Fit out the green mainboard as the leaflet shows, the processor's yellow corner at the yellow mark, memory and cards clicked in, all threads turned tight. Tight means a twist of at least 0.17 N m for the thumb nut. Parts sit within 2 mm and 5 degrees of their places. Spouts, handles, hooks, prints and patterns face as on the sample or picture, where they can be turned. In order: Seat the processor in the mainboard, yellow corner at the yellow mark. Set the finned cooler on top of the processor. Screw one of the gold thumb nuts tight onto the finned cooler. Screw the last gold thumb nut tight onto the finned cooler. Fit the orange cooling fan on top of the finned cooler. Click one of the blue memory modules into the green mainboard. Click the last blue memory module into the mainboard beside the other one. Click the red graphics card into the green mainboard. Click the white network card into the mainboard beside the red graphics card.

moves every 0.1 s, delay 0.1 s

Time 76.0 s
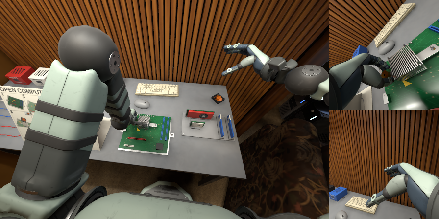C555 R549565343421550534519466592080t513490603i518589604m503590605r489590602e620550243 L456649334500600502518502402024t512479604i520444606m506441606r492466556e466533298 E507554

L495499499501483501500m499501499e500503502
L496499499501483500500e499504503
L497499499500488500500e498503503
hold
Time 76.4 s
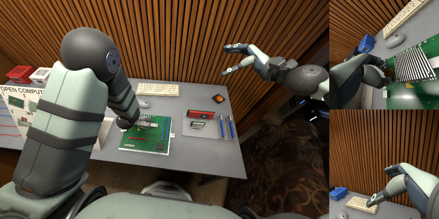C555 R549565343421550535519466592080t513490603i518589604m503590605r489590602e620550243 L455649334499600503540503408024t512479604i520443606m505442605r492466556e466534299 E507554

hold
hold
hold
hold
L499501500500502500500t500498500i499505499m500502500
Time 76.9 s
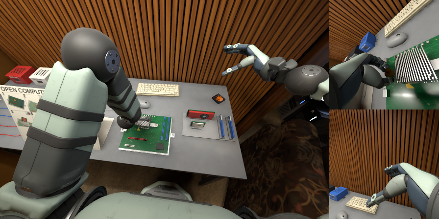C555 R549565343421550534519466592080t513490603i518589604m503590605r489590602e620550243 L455649334499600502540503408024t512479604i520443606m505442605r492466556e466534299 E507554

L499502500500503500500t500496500i499507499m500504500
L499501499500503500500i500502499
L499500499500503500500t500501500m500504500
L499500499500505500500m500504500
